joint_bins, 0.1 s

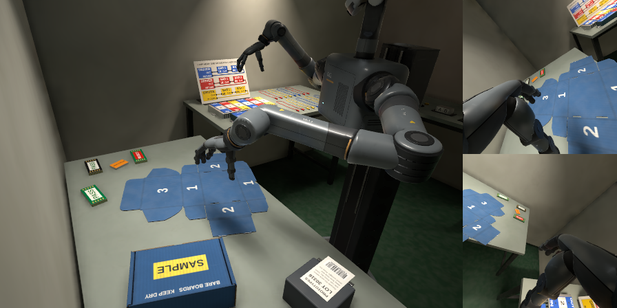R joints -29 61 66 132 87 -95 10, 344 -499 366, 0 0 -100, 100 0 0, 96, tips 17 -13 122, 29 106 123, 6 107 125, -18 107 121. L joints 34 76 -34 116 89 -48 -11, 574 204 209, 9 -12 -99, -62 77 -15, 96, tips 17 13 122, 29 -106 123, 6 -100 124, -18 -104 122. Torso joints 660. Base. Camera 643 953 644, -13 -88 -46, -99 13 3

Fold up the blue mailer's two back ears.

128 128 128 128 128 128 128 255 128 128 128 128 128 128 128 128 128 128 128 128 128 128 128 128 128 128 128 193 128 128 128 128 129 128 128 139 109 130 148 108 128 128 128 128
